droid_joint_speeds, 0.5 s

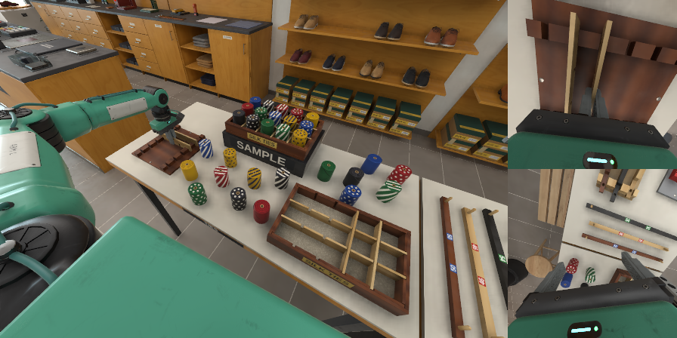R joints 103 47 -92 66 -85 101 -93, 703 -421 263, 0 1 -100, -92 -40 0, 110. L joints 81 73 -94 72 92 -77 -97, 568 657 24, 0 -1 -100, -100 9 0, 5. Torso joints 615. Base. Camera 127 35 565, 61 29 -74, 43 -90 0

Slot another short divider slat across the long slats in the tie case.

[0.00, 0.00, 0.00, 0.00, 0.00, 0.00, 0.00, 0.00, 0.13, 0.06, 0.09, 0.17, -0.06, -0.21, 0.03, 1.00, 0.000, 0.000, 0.000, 0.000]
